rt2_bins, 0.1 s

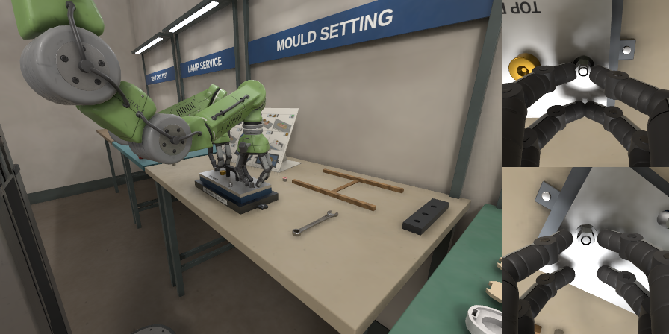R 489 -94 69, 0 0 -100, -55 84 0, 20, tips 19 -18 147, 18 18 146, -18 18 147, -18 -18 146. L 490 121 70, 0 0 -100, 4 100 0, 8, tips 17 10 145, 18 -14 146, -18 -6 143, -18 5 143. Base. Camera 62 -655 325, 57 77 -29, 80 -60 -3

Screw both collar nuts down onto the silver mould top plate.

0 128 128 128 128 128 128 215 128 128 128 128 128 128 128 128 128 128 128 128 127 127 128 128 128 107 255 128 132 131 128 120 134 128 122 131 128 134 131 128 128 128
